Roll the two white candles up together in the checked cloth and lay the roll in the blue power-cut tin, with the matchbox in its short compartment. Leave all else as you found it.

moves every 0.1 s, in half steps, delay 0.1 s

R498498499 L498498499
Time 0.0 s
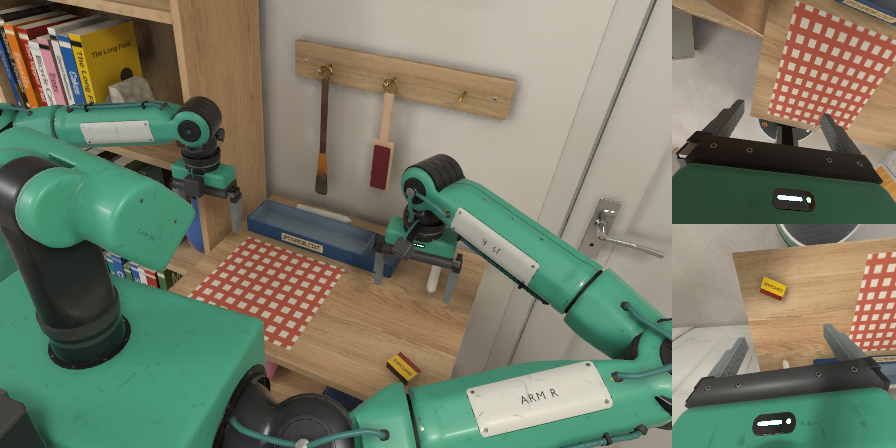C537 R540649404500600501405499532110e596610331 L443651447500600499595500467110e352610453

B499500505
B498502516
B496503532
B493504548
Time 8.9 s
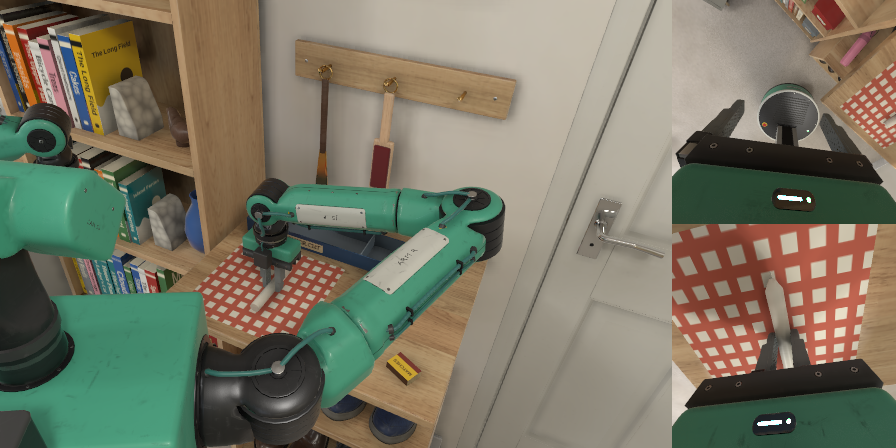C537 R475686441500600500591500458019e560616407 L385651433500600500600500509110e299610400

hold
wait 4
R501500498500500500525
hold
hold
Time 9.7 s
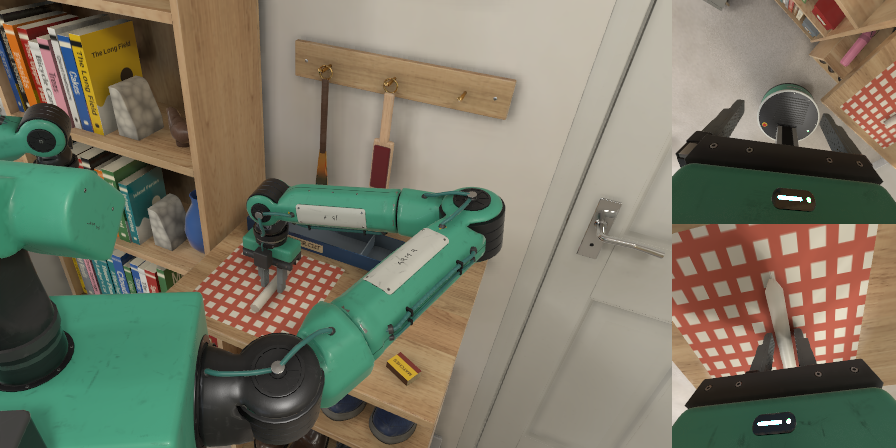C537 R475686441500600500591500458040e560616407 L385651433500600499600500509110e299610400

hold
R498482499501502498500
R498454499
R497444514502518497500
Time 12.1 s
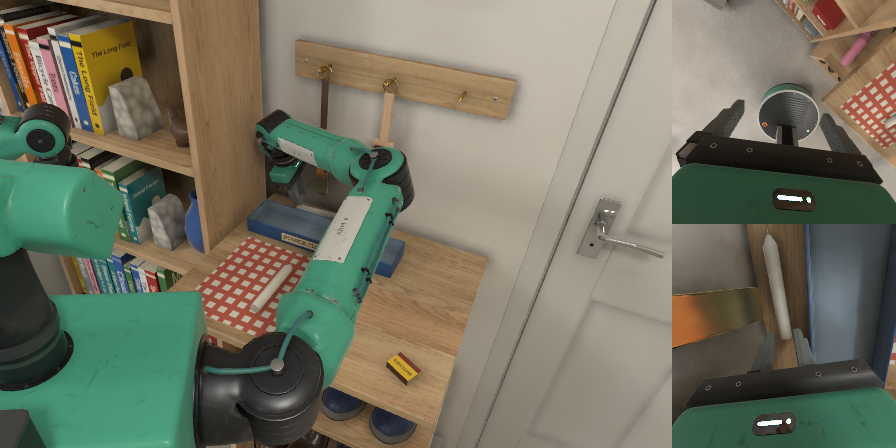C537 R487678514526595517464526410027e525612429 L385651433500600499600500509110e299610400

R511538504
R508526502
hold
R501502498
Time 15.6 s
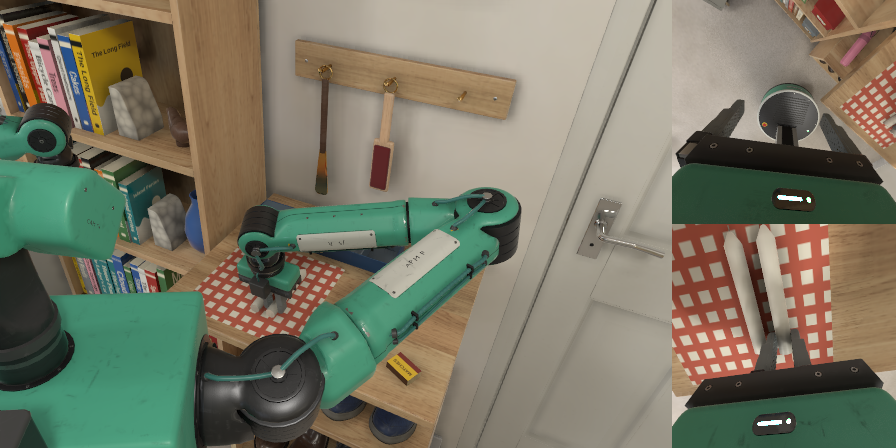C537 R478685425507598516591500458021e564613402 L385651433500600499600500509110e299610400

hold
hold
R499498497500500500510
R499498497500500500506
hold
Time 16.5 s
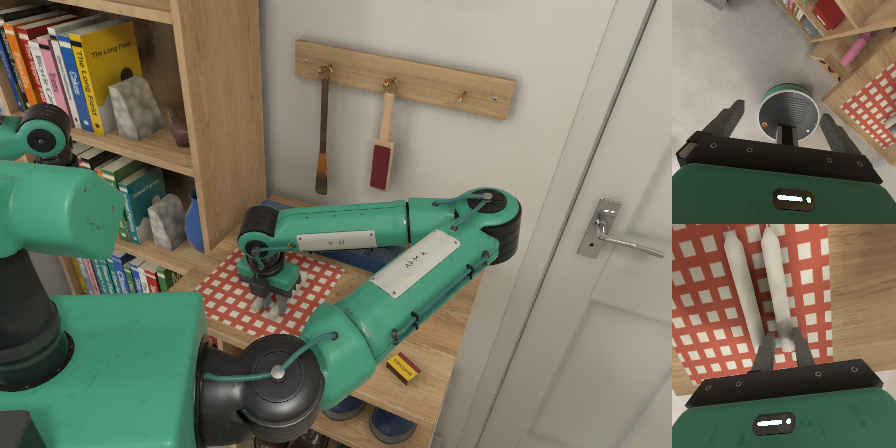C537 R478683425507598516591500458027e564613402 L385651433500600499600500509110e299610400

R542470512491500504500e534504455
R571492521484500507500e551522434
R588508527479500509500e557538427
R583524524482502508500e543538439
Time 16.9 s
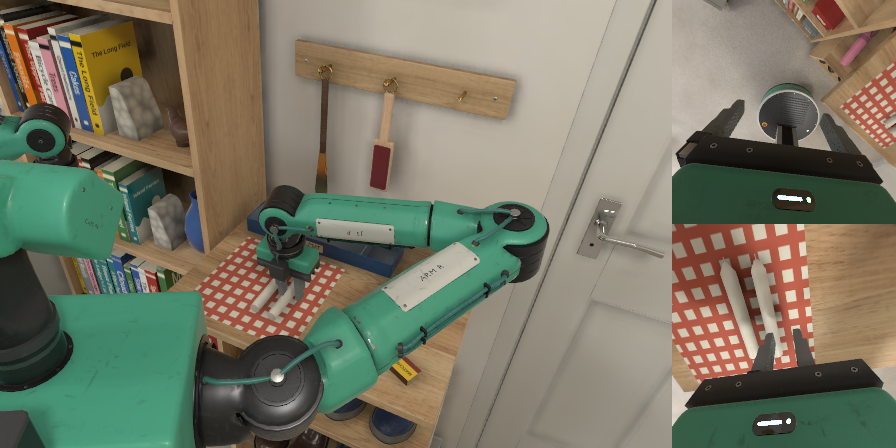C537 R488678428504600508591500458027e571613393 L385651433500600500600500509110e299610400

R549540514488502505500e521526471
R520546505495500502500
R504536500
R498522499
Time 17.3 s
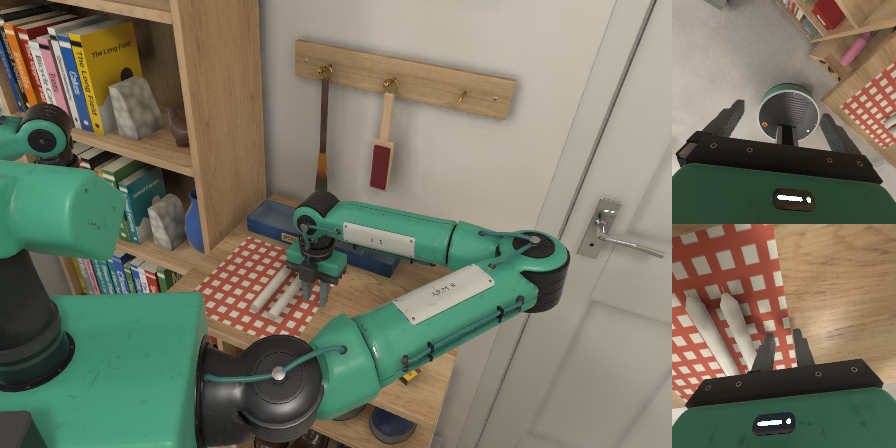C537 R498686431500600499591500458027e577620384 L385651433500600499600500509110e299610400

hold
R499504497
hold
hold
R499504497500500500474
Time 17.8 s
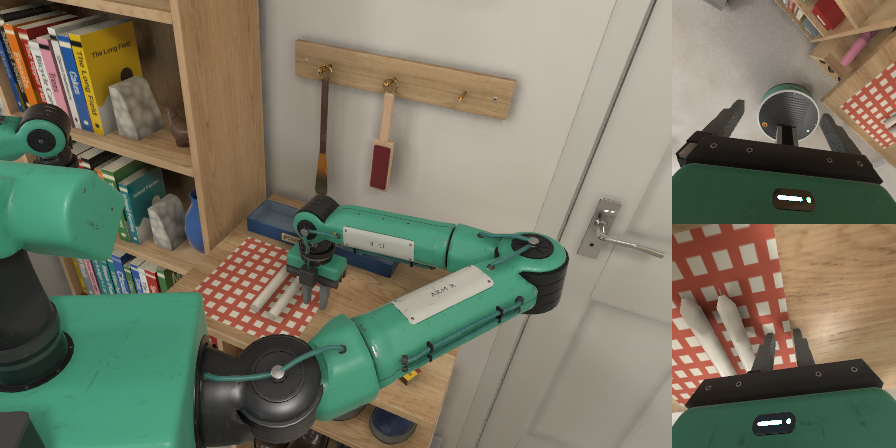C537 R498688431500600500591500458026e577621384 L385651432500600500600500509110e299610400

hold
hold
hold
hold
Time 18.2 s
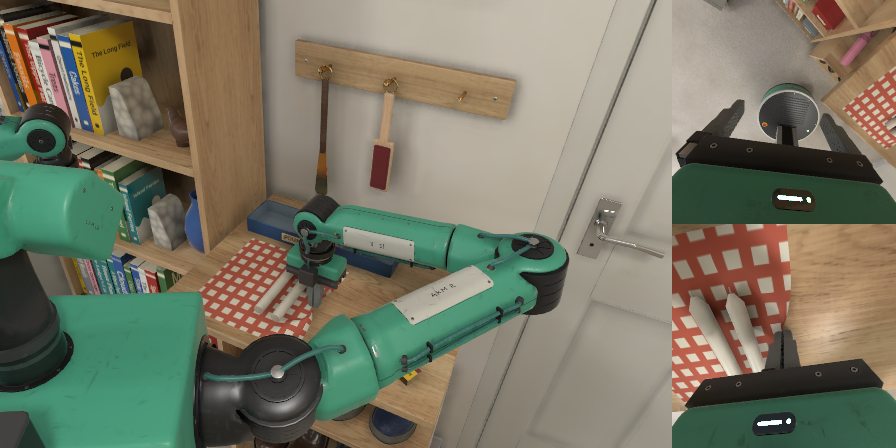C537 R498688431499600501591501458002e577621384 L385651433500600499600500509110e299610400

hold
hold
R496478500495500488500
R489454503491500479500
R471444511487500470500
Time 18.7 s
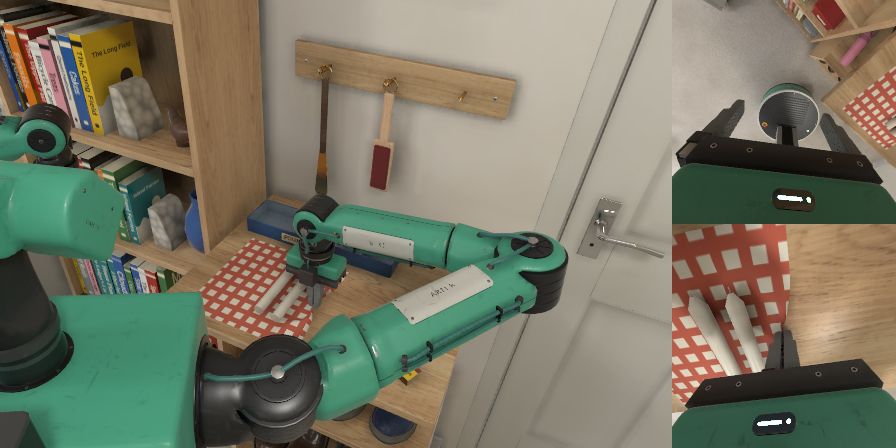C537 R498686431502600499591498458002e576620386 L385651432500600500600500509110e299610400

R456450517484500463500e414438603
R444466522483500461500e391440613
R440480526483500461500e377454610
R440496526484500463500e376472598
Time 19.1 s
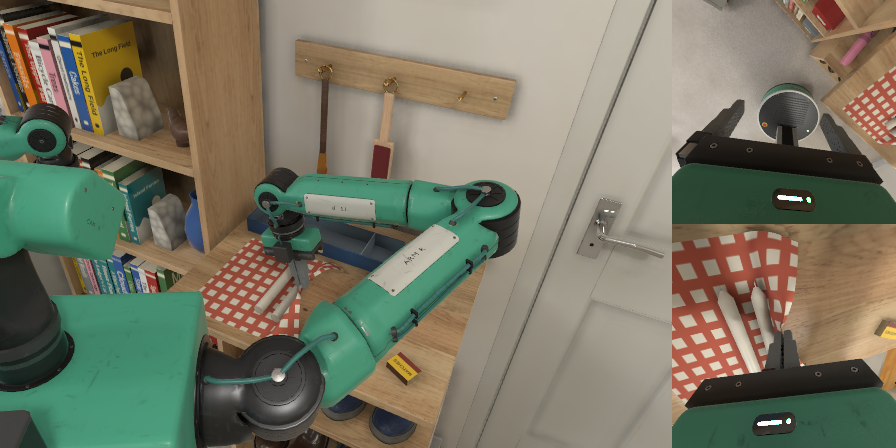C537 R490677435526596488587472459002e560608405 L385651433500600499600500509110e299610400

R446504523487500470500
R468502512492500482500
R490500501
hold
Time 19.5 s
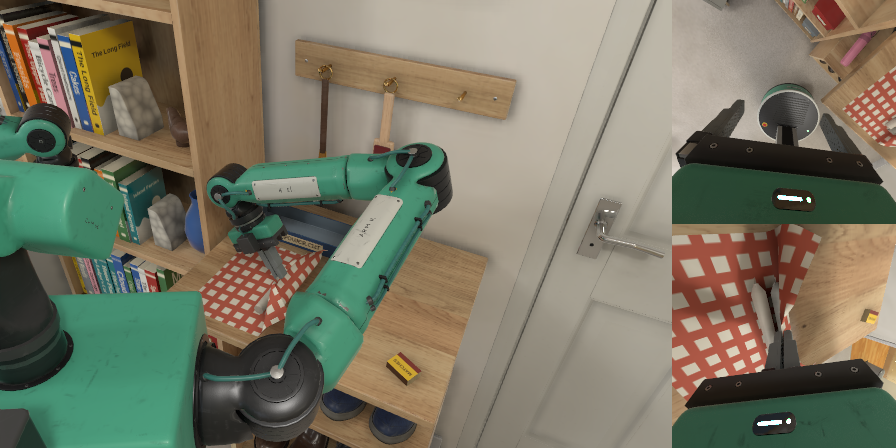C537 R479677440546587479578450463002e538604421 L385651433500600499600500509110e299610400

hold
hold
R498498499
R498498499
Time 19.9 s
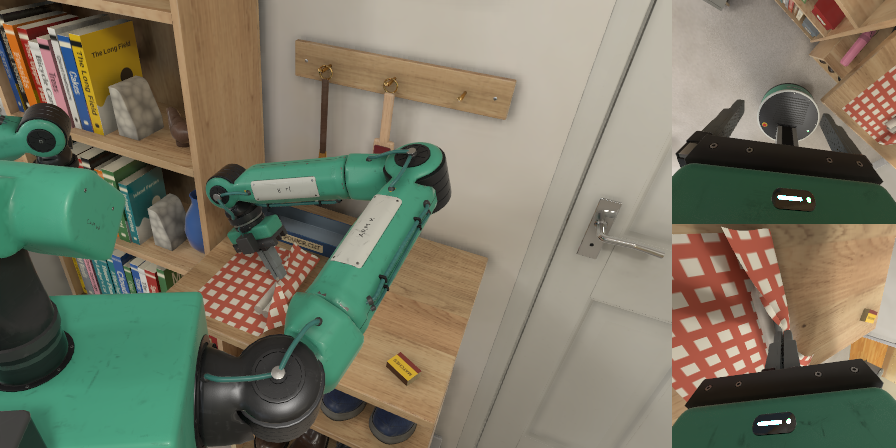C537 R479677440545587479578450463002e538604421 L385651433500600500600500509110e299610400

hold
hold
hold
hold
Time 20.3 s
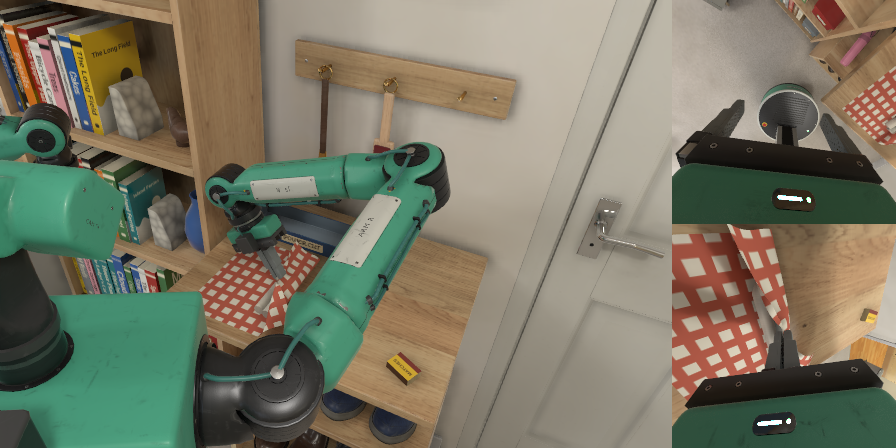C537 R479677440545587479579450463002e538604421 L385651433500600499600500509110e299610400

hold
hold
hold
R501498498500500500522
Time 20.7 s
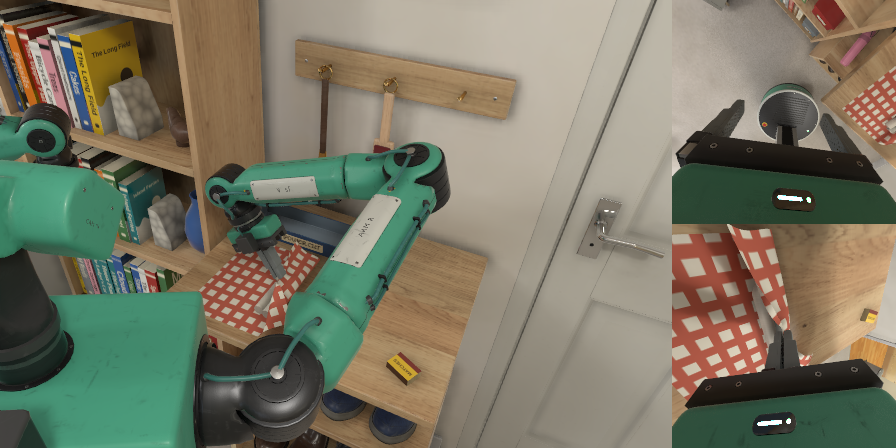C537 R479677440545587479579450463002e538604421 L385651433500600499600500509110e299610400

hold
hold
hold
R498500499501500503500
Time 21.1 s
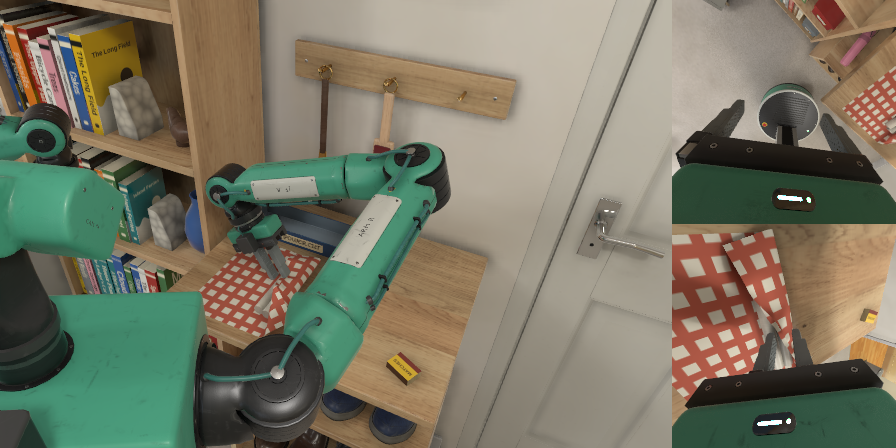C537 R479677440545587479579450463024e538605421 L385651433500600499600500509110e299610400

R498504499505500512500
R498508499511500522500
R499510497514500528500
R499510497515500531500
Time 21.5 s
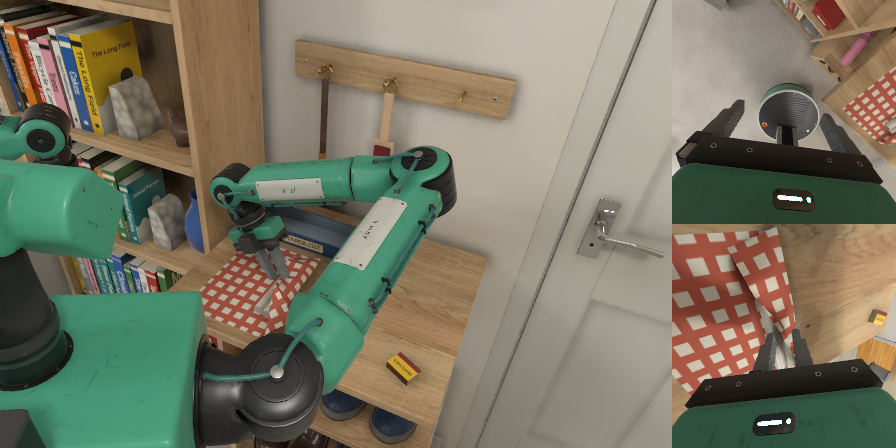C537 R479678440538591482582458462024e542606419 L385651433500600499600500509110e299610400

R497510498515500531500
R494510499513500530500
R483508506512500527500
R470504513511500522500
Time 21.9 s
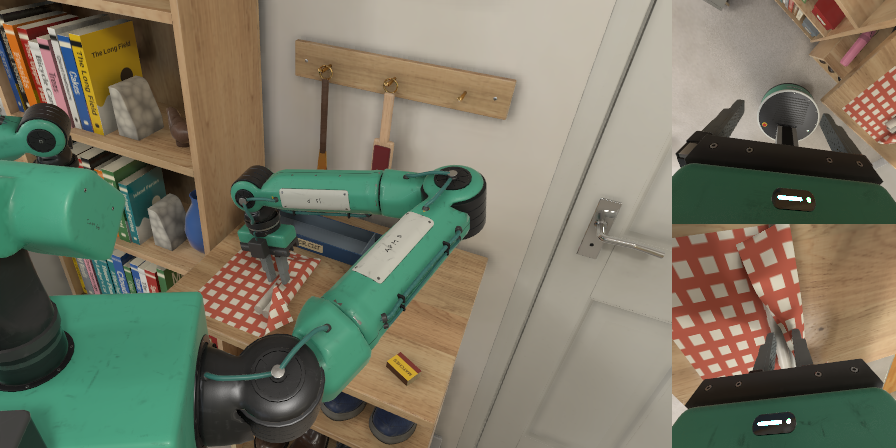C537 R478680440517598492589481459024e554610411 L385651433500600499600500509110e299610400

R455502518510500519500
R441500524508500518500e477504521
R420500536505500512500e445494545
R401498545e414490564
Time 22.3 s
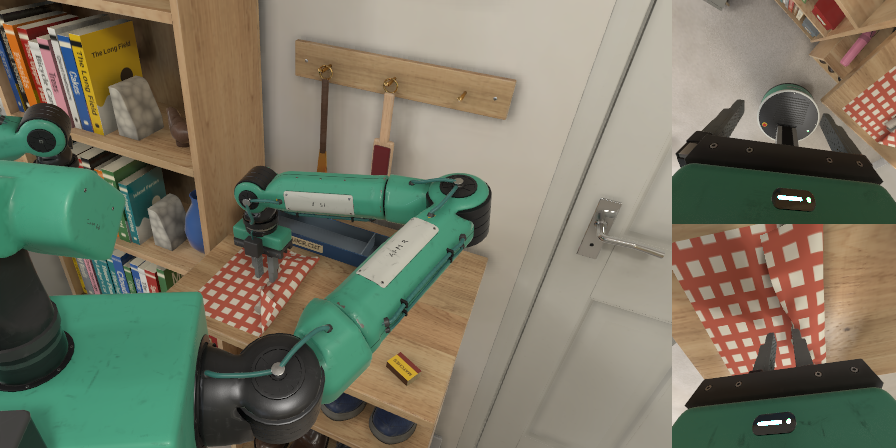C537 R470681444502600499591498458024e554612412 L385651433500600499600500509110e299610400

R397496545e401492566
R407500539
R438514525502502501500
R468532512
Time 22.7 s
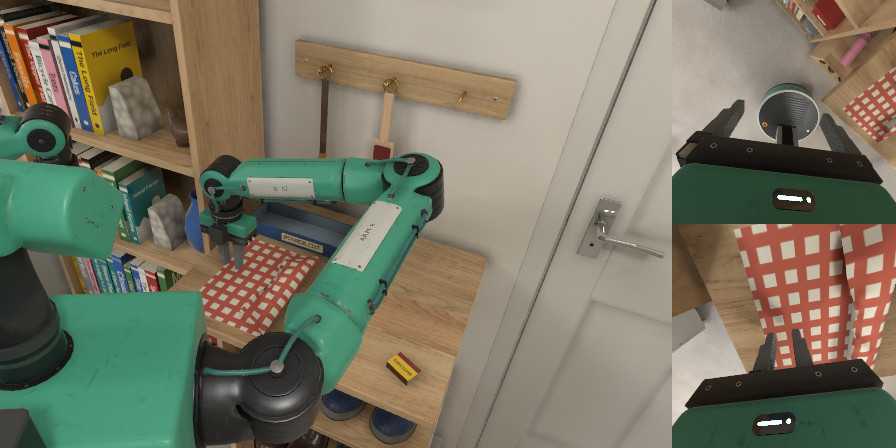C537 R450681454500600499591499458024e536610424 L385651433500600499600500509110e299610400

R491532504
R500526500
R504512497
R502504497
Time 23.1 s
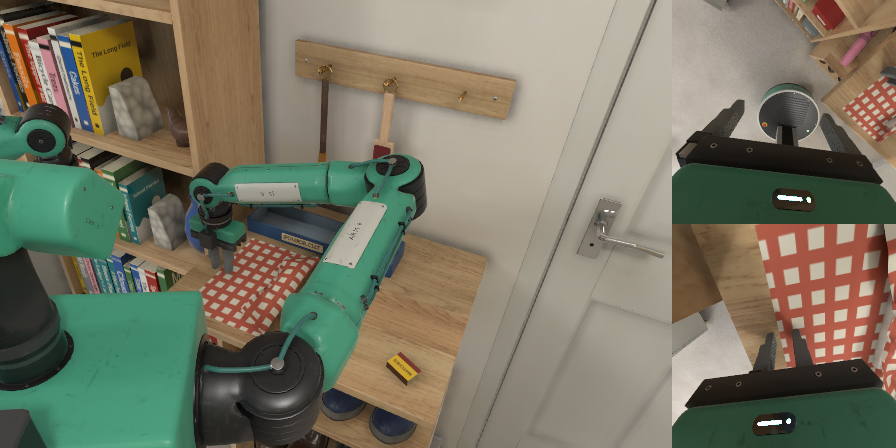C537 R445687456500600500590500457024e531614427 L385651433500600499600500509110e299610400

hold
hold
hold
R501504498500500500476
hold
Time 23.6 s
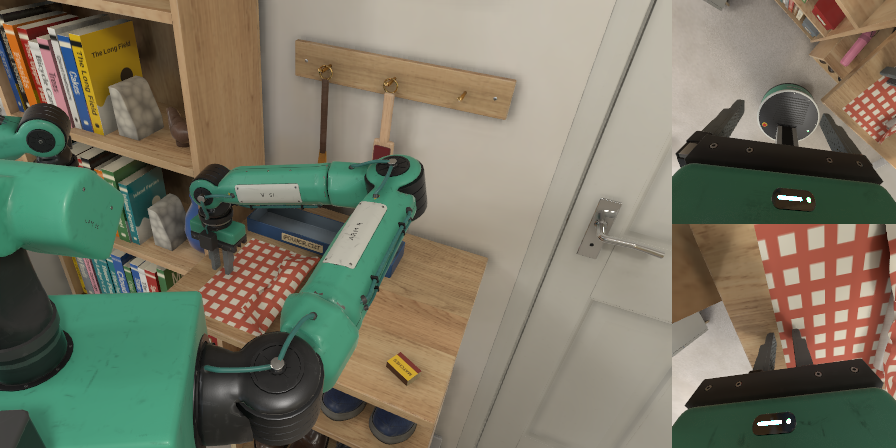C537 R445687456500600500590500457020e531614427 L385651433500600500600500509110e299610400

hold
hold
hold
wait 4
R505476496503500506500
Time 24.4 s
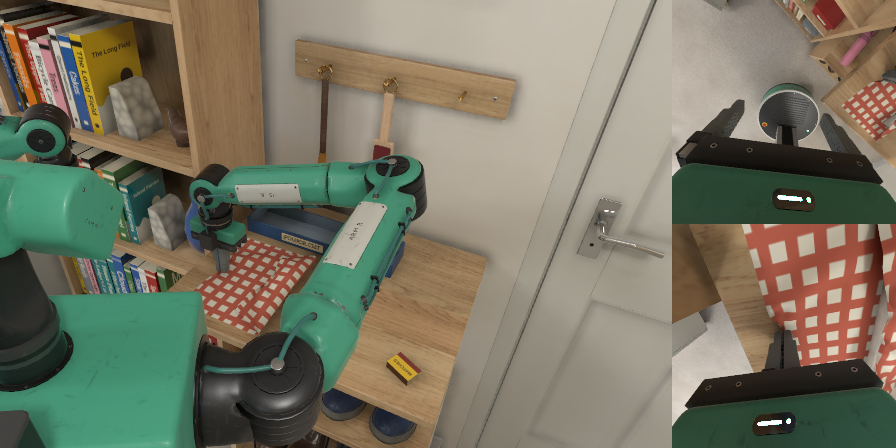C537 R445687456500600500590500457002e531614427 L385651432500600500600500509110e299610400

R514448492507500516500
R531434485513500526500
R548438476515500534500
R561446470517500539500
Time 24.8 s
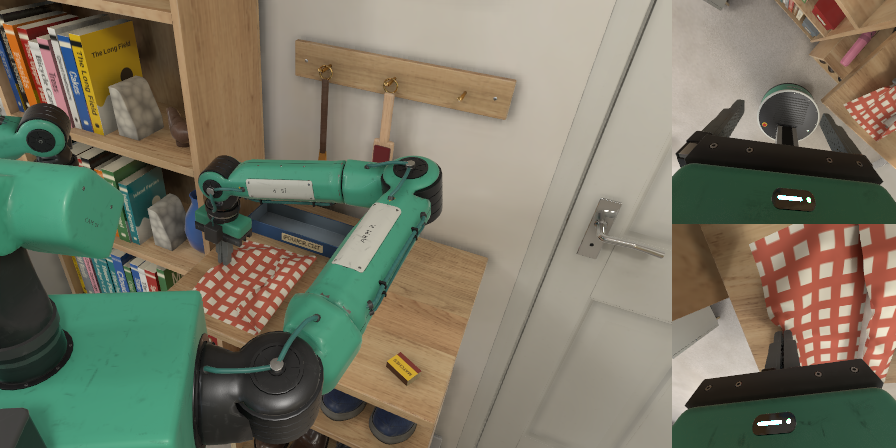C537 R448679455490599505590511457002e541612422 L385651433500600499600500509110e299610400

R564454467517498539500
R568466465519498543500e619542378
R571478464520500546500e613548359
R573494463520500546500
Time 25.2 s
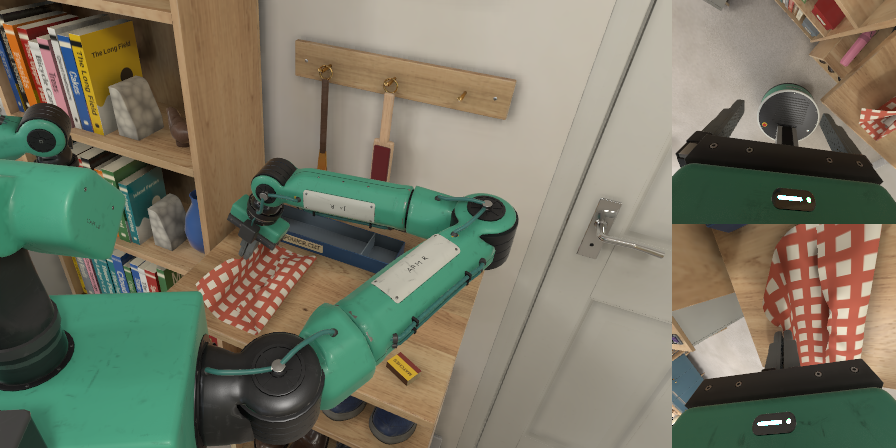C537 R462670448462591518582542462002e567618400 L385651433500600499600500509110e299610400

R573508463519500543500
R573520463519500540500
R571528464516500537500
R567538466513500530500
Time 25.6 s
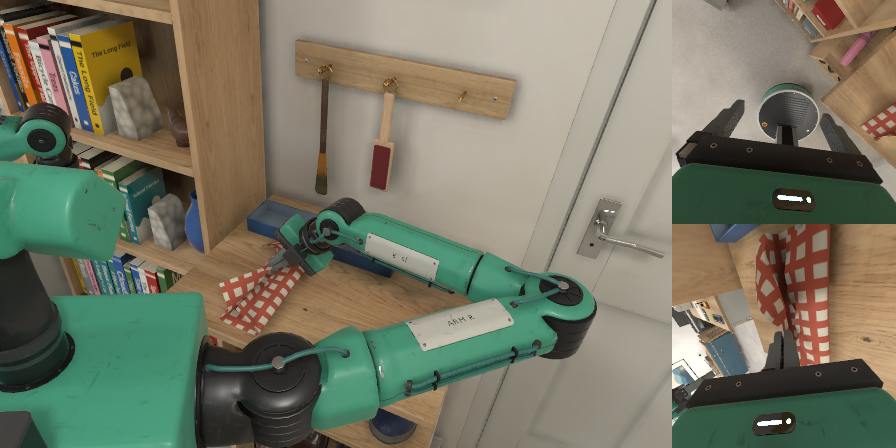C537 R477671441437571530565570470002e585630367 L385651433500600500600500509110e299610400

R563542469511500522500
R557542472509500517500
R546536475507500513500
R527522485
